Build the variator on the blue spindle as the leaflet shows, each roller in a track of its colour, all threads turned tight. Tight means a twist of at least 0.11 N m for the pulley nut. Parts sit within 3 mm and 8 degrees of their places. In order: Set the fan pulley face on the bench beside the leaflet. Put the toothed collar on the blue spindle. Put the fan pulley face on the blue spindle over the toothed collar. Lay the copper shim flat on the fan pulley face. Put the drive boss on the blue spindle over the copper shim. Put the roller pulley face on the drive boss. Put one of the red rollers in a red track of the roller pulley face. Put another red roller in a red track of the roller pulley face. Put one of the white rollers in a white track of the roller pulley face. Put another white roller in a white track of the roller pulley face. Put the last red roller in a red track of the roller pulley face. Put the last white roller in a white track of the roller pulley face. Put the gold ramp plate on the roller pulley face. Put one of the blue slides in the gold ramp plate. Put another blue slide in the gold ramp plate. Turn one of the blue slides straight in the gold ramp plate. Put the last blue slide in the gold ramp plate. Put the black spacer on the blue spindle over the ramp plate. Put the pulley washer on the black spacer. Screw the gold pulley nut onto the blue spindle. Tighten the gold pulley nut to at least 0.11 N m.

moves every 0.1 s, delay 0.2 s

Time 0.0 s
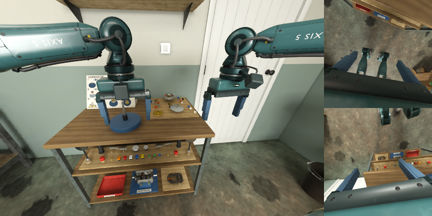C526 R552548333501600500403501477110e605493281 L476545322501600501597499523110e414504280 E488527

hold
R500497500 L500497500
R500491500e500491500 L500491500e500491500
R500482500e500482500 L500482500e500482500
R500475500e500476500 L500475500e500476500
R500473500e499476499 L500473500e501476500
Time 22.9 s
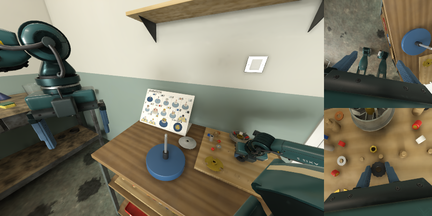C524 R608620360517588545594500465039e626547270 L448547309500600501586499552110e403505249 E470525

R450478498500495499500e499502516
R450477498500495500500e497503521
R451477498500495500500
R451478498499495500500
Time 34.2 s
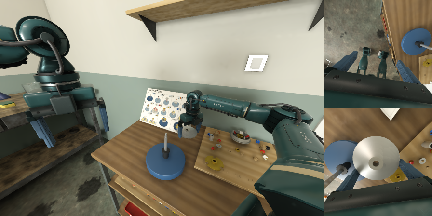C524 R537593372500600501590500544109e596543325 L448546309500600501586499552110e403504249 E470525

R489467481
R492480487
R496491493
hold
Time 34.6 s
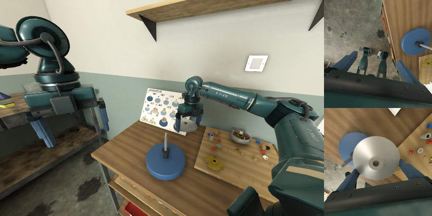C524 R532577364500600501590500544109e596538325 L448546309500600501586499552110e403504250 E470525

hold
hold
R489500496500500501500
R478501491
R470501488
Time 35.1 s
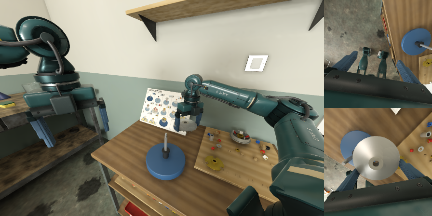C524 R531576362500600500590500545109e595538325 L448546309500600501586499552110e403504249 E470525

R468501487500500501500
R467501486
R467501486
R471501488500500501500
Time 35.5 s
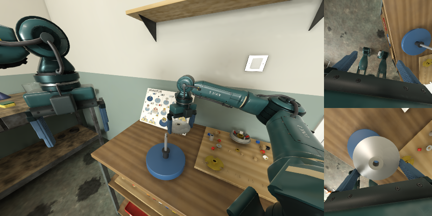C524 R521577358499600500590501544109e590537329 L448546309500600501586499552110e403504249 E470525

R478501491
R488504495
R496508499
R500514500
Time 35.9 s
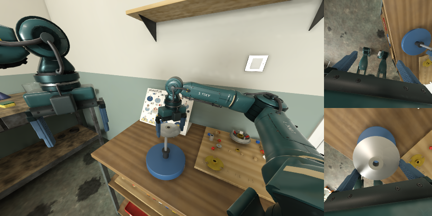C524 R509577353498600500590502544109e582536333 L448546309500600501586499552110e403504249 E470525

R501519500
R501523501501500500500
R502525501502500500500
R502526501506501502500e511505495
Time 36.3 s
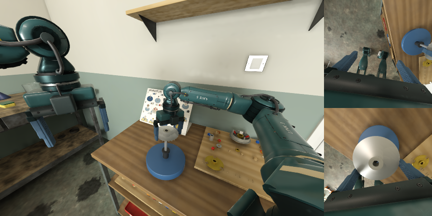C524 R508583352497600500589503545109e582538333 L448546309500600501586499552110e403504250 E470525

R503527502510501504500
R503525502512501505500
R503526502511501505500
R503526502507501503500
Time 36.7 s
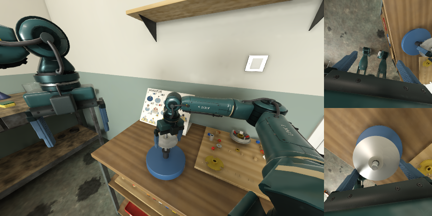C524 R507594352492599510589502545109e587542331 L448546309500600501586499552110e403504250 E470525

R503524502
R504520502
R504515502
R504509502
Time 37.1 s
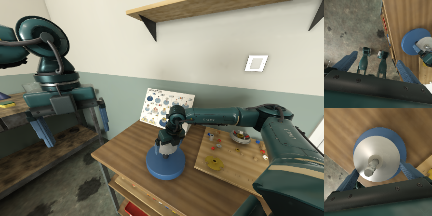C524 R507603352488598518589503546108e589544330 L448546309500600501586499552110e403504250 E470525

hold
hold
hold
R500500500500500500500
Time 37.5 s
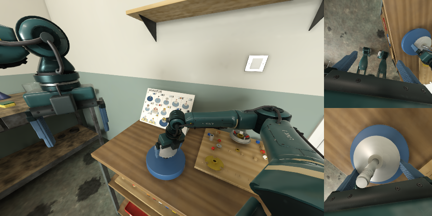C524 R507607352488598518589503546108e589546330 L448546309500600501586499552110e403504250 E470525

hold
hold
hold
R501499500500500500510
hold
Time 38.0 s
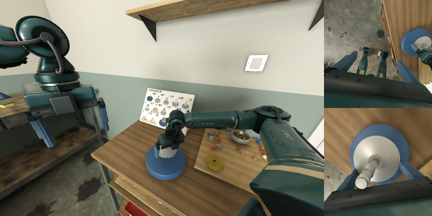C524 R507607352488598518589503546108e589546330 L448546309500600501586499552110e403504249 E470525

hold
R502494498501501500500
R506485495501502499500
R506471495
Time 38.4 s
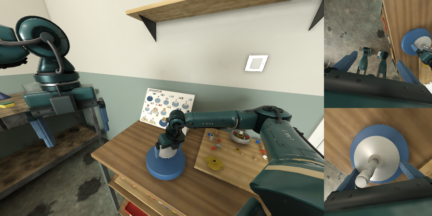C524 R507607352488598518589503546110e589546330 L448546309500600501586499552110e403504249 E470525

R503459498
R500452499
R499452500
R500460500
